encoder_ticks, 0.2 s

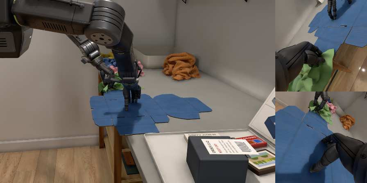R joints 86 22 -123 91 81 -17 5, 490 18 13, 2 3 -100, 34 94 3, 81, tips 13 -11 102, 18 89 104, 3 91 105, -11 90 102, -24 88 86. L joints 78 74 -115 120 35 -33 51, 426 266 23, -2 1 -100, -91 41 2, 0, tips 13 -39 105, 17 -55 105, 3 -49 106, -11 -44 103, -23 -46 92. Torso joints 726. Base. Camera 289 -1046 390, 21 94 -28, 98 -21 3
3030,2295,650,3082,2974,1854,2101,81,13,-11,102,18,89,104,3,91,105,-11,90,102,-24,88,86,2939,2894,738,3419,2447,1678,2631,0,13,-39,105,17,-55,105,3,-49,106,-11,-44,103,-23,-46,92,726,0,0,2048

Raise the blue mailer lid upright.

3023,2293,649,3074,2976,1859,2096,74,12,-5,103,18,89,104,3,84,106,-11,90,102,-24,88,86,2960,2911,747,3438,2476,1651,2625,0,14,-54,98,17,-46,103,3,-44,104,-11,-44,103,-23,-46,92,726,0,0,2048
